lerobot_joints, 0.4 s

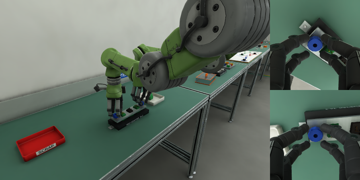R joints -14 12 15 69 140 118 68, 520 -92 73, 0 0 -100, 7 100 0, 19, tips 18 -18 147, 18 17 147, -18 18 147, -18 -18 147. L joints -14 5 33 53 144 112 -72, 523 85 72, 0 0 -100, 65 -76 0, 19, tips 19 17 147, 18 -17 146, -18 -18 146, -18 18 146. Torso joints 843. Base. Camera 13 479 459, 64 -66 -39, -72 -70 0
{"right_j1.pos": -13.7, "right_j2.pos": 12.3, "right_j3.pos": 14.7, "right_j4.pos": 68.6, "right_j5.pos": 140.1, "right_j6.pos": 117.9, "right_j7.pos": 68.0, "right_grip.pos": 15, "right_thumb_x.pos": 18.5, "right_thumb_y.pos": -17.6, "right_thumb_z.pos": 147.0, "right_index_x.pos": 18.4, "right_index_y.pos": 17.4, "right_index_z.pos": 146.7, "right_middle_x.pos": -18.4, "right_middle_y.pos": 18.1, "right_middle_z.pos": 147.0, "right_ring_x.pos": -18.4, "right_ring_y.pos": -17.8, "right_ring_z.pos": 146.8, "left_j1.pos": -14.2, "left_j2.pos": 5.3, "left_j3.pos": 33.0, "left_j4.pos": 53.3, "left_j5.pos": 143.8, "left_j6.pos": 111.6, "left_j7.pos": -72.0, "left_grip.pos": 15, "left_thumb_x.pos": 18.6, "left_thumb_y.pos": 17.3, "left_thumb_z.pos": 146.5, "left_index_x.pos": 18.4, "left_index_y.pos": -17.4, "left_index_z.pos": 146.5, "left_middle_x.pos": -18.4, "left_middle_y.pos": -18.0, "left_middle_z.pos": 146.4, "left_ring_x.pos": -18.4, "left_ring_y.pos": 17.9, "left_ring_z.pos": 146.5, "t1.pos": 842.8, "forward.pos": 0.0, "left.pos": 0.0, "turn_left.pos": 0.0}

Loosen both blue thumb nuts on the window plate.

{"right_j1.pos": -13.5, "right_j2.pos": 13.9, "right_j3.pos": 10.7, "right_j4.pos": 71.5, "right_j5.pos": 140.2, "right_j6.pos": 118.1, "right_j7.pos": 123.8, "right_grip.pos": 15, "right_thumb_x.pos": 18.5, "right_thumb_y.pos": -17.6, "right_thumb_z.pos": 147.1, "right_index_x.pos": 18.4, "right_index_y.pos": 17.5, "right_index_z.pos": 147.1, "right_middle_x.pos": -18.4, "right_middle_y.pos": 17.8, "right_middle_z.pos": 147.0, "right_ring_x.pos": -18.4, "right_ring_y.pos": -18.2, "right_ring_z.pos": 147.2, "left_j1.pos": -14.3, "left_j2.pos": 3.0, "left_j3.pos": 39.3, "left_j4.pos": 47.4, "left_j5.pos": 145.1, "left_j6.pos": 109.0, "left_j7.pos": -127.1, "left_grip.pos": 15, "left_thumb_x.pos": 18.6, "left_thumb_y.pos": 17.9, "left_thumb_z.pos": 146.4, "left_index_x.pos": 18.4, "left_index_y.pos": -17.6, "left_index_z.pos": 146.9, "left_middle_x.pos": -18.4, "left_middle_y.pos": -18.1, "left_middle_z.pos": 146.3, "left_ring_x.pos": -18.4, "left_ring_y.pos": 18.4, "left_ring_z.pos": 146.4, "t1.pos": 843.5, "forward.pos": 0.0, "left.pos": 0.0, "turn_left.pos": 0.0}
